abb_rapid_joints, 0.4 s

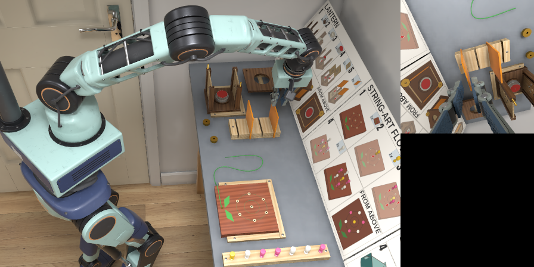R joints 61 53 42 78 -18 56 -73, 558 -290 156, 20 22 -95, -76 65 0, 18. Torso joints 404. Base. Camera -308 -749 1061, 49 44 -75, 69 -72 3
MoveAbsJ [61.5,52.7,42.0,78.2,-18.0,56.3,-73.2], vmax, fine, tool0;
g_MoveTo 18.0;
Set_torso [404.4];
Set_base [0.0,0.0,0.0];

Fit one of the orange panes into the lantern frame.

MoveAbsJ [60.4,56.9,41.6,78.9,-21.1,52.0,-71.6], vmax, fine, tool0;
